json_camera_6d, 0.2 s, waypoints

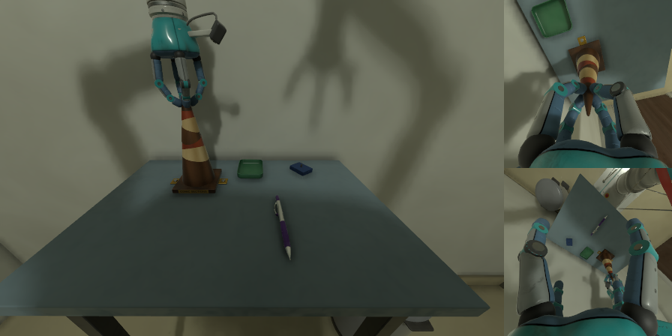R 139 -275 105, 0 88 48, -99 -6 11, 126, tips 0 -73 123, 72 0 123, 0 72 123, -72 0 123. L -136 -136 343, 1 88 47, 47 41 -78, 10, tips 0 12 122, 12 0 121, 0 -11 121, -11 0 121. Base. Camera 240, 0 -88 -48
{"right": {"position": [0.139, -0.275, 0.105], "rotation": [-0.128, 0.474, -0.871, -0.992, -0.062, 0.112], "gripper": 0.126, "thumb": [0.000, -0.073, 0.123], "index": [0.072, 0.000, 0.123], "middle": [0.000, 0.072, 0.123], "ring": [-0.072, 0.000, 0.123]}, "left": {"position": [-0.136, -0.136, 0.343], "rotation": [0.882, -0.231, 0.411, 0.472, 0.413, -0.779], "gripper": 0.010, "thumb": [0.000, 0.012, 0.122], "index": [0.012, 0.000, 0.121], "middle": [0.000, -0.011, 0.121], "ring": [-0.011, 0.000, 0.121]}, "base": [0.000, 0.000, 0.000]}

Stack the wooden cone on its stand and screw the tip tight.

{"right": {"position": [0.139, -0.275, 0.106], "rotation": [-0.129, 0.474, -0.871, -0.992, -0.062, 0.113], "gripper": 0.126, "thumb": [0.000, -0.073, 0.123], "index": [0.072, 0.000, 0.123], "middle": [0.000, 0.072, 0.123], "ring": [-0.072, 0.000, 0.123]}, "left": {"position": [-0.138, -0.136, 0.345], "rotation": [0.975, -0.112, 0.192, 0.223, 0.460, -0.859], "gripper": 0.000, "thumb": [0.000, -0.009, 0.107], "index": [-0.014, 0.002, 0.101], "middle": [-0.001, 0.015, 0.102], "ring": [0.015, 0.002, 0.102]}, "base": [0.000, 0.000, 0.000]}
